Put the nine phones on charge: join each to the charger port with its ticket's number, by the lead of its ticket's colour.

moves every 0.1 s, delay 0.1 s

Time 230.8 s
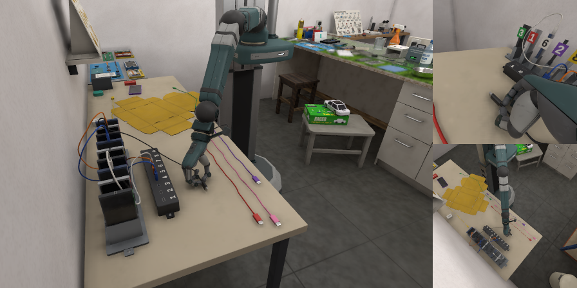C531 R488642415528593476426505433000t518533607i519552608m506543574e515535512

Ri501495499
Rt500503499i500498499m500500499
Rt500505498i500498498m500500497
Rt500506498
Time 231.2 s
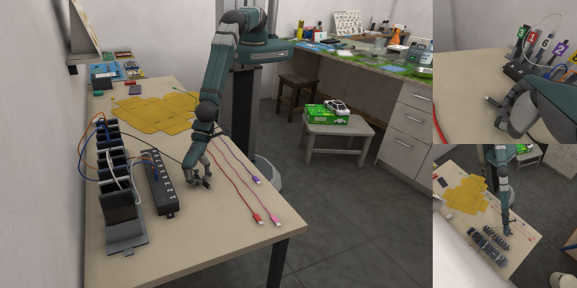C531 R488642415528593476426505433000t517533607i519549608m506543574e515535512

Rm500500497
Ri501497499m500500497
Rm500500497
Rm500500497
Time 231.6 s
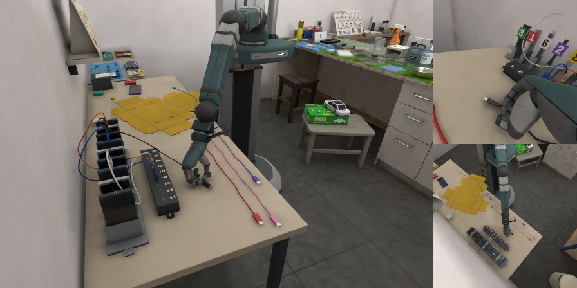C531 R488642415528593476426505433000t517535606i520550608m507544570e515535512

Ri500497498m500500497
hold
R502500500
R504498501
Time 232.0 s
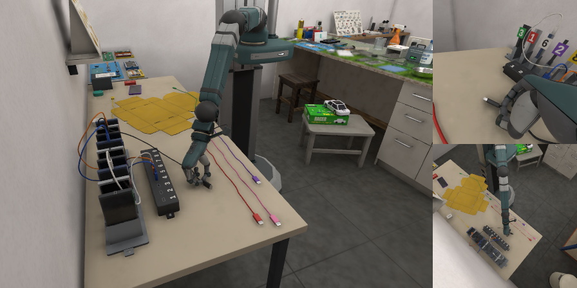C531 R489642415528593476426505432000t517535606i519550608m507544567e515535512

R507498503500499500500
R509500504
R507502502500499500500
R502503500
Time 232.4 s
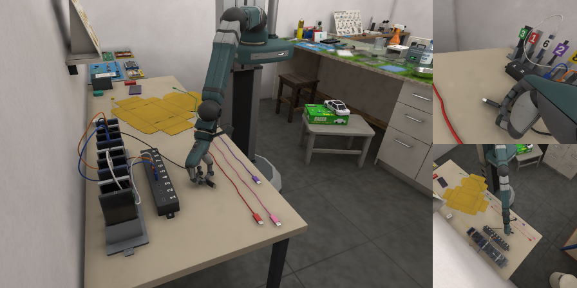C531 R491641416529593476427505432000t517535606i519550608m507544567e516533512

R498504499
R496504498
R494504498500501500500
R493503498
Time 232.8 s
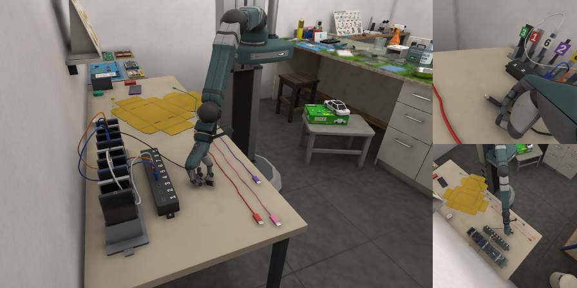C531 R491643415528593476427505432000t517535606i519549607m507544567e516534512

R492502498
R491502497500501500500
R490503496
R490503497500501500500
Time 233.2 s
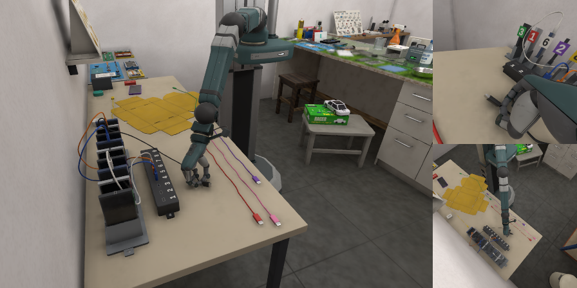C531 R487643414528593475426504433000t518535606i520549607m507544567e515537512

R491503497
R491503497500501499500
R493502498
R496501499500501500500
